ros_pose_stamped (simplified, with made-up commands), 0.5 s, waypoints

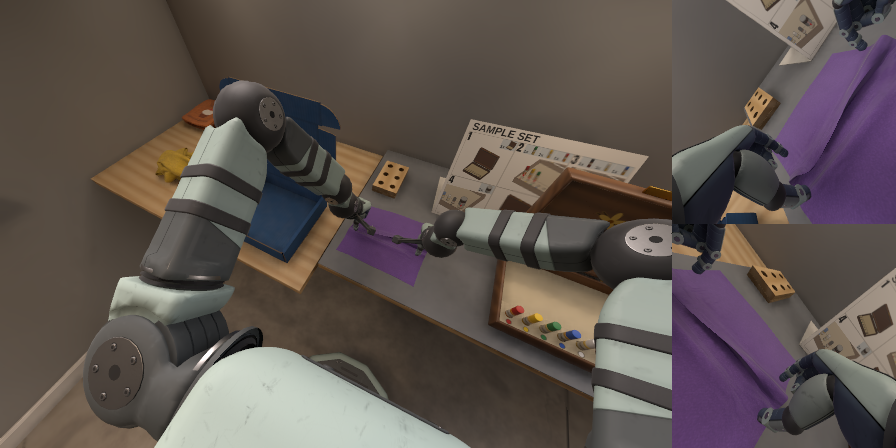R 541 -56 36, -2 0 -100, 100 -1 -2, 27, tips 12 12 104, 13 66 106, 5 37 62, -9 34 55. L 550 135 37, -1 0 -100, -99 15 1, 28, tips 12 -11 105, 12 -67 106, 5 -37 62, -8 -34 55. Base. Head 24 55. Camera 122 30 649, 52 23 -82, 41 -91 0
right_pose: {position: {x: 0.5414, y: -0.0560, z: 0.0364}, orientation: {x: -0.711, y: -0.704, z: 0.005, w: 0.007}}
right_gripper: {position: 0.0268}
right_thumb: {thumb_x: 0.0122, thumb_y: 0.0120, thumb_z: 0.1044}
right_index: {index_x: 0.0126, index_y: 0.0663, index_z: 0.1055}
right_middle: {middle_x: 0.0055, middle_y: 0.0366, middle_z: 0.0623}
right_ring: {ring_x: -0.0085, ring_y: 0.0335, ring_z: 0.0551}
left_pose: {position: {x: 0.5504, y: 0.1354, z: 0.0366}, orientation: {x: 0.653, y: -0.757, z: -0.005, w: 0.005}}
left_gripper: {position: 0.0282}
left_thumb: {thumb_x: 0.0121, thumb_y: -0.0112, thumb_z: 0.1046}
left_index: {index_x: 0.0124, index_y: -0.0674, index_z: 0.1056}
left_middle: {middle_x: 0.0052, middle_y: -0.0365, middle_z: 0.0622}
left_ring: {ring_x: -0.0085, ring_y: -0.0338, ring_z: 0.0553}
base: {forward: 0.0000, left: 0.0000, turn_left: 0.000}
head: {pan: 0.420, tilt: 0.960}

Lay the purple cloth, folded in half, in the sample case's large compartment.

right_pose: {position: {x: 0.5453, y: -0.0561, z: 0.0329}, orientation: {x: -0.711, y: -0.703, z: 0.005, w: 0.009}}
right_thumb: {thumb_x: 0.0123, thumb_y: 0.0122, thumb_z: 0.1045}
right_index: {index_x: 0.0124, index_y: 0.0670, index_z: 0.1061}
right_middle: {middle_x: 0.0055, middle_y: 0.0366, middle_z: 0.0624}
right_ring: {ring_x: -0.0086, ring_y: 0.0335, ring_z: 0.0552}
left_pose: {position: {x: 0.5493, y: 0.1351, z: 0.0329}, orientation: {x: 0.657, y: -0.754, z: -0.004, w: 0.005}}
left_gripper: {position: 0.0267}
left_thumb: {thumb_x: 0.0121, thumb_y: -0.0123, thumb_z: 0.1046}
left_index: {index_x: 0.0126, index_y: -0.0667, index_z: 0.1058}
left_middle: {middle_x: 0.0051, middle_y: -0.0366, middle_z: 0.0621}
left_ring: {ring_x: -0.0085, ring_y: -0.0339, ring_z: 0.0553}
base: {forward: 0.0001, left: 0.0000, turn_left: -0.001}
